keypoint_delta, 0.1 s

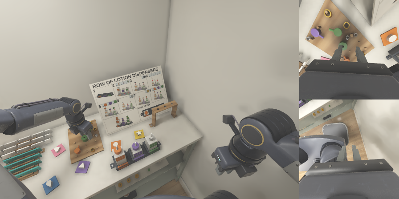R 231 457 159, 0 100 0, 99 0 17, 20. L -332 638 393, 0 100 0, 91 0 -42, 43. Base. Camera 697, 0 69 72, 100 0 0

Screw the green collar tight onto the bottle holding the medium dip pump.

R500500500 L481509505504500512496501488 B500500500
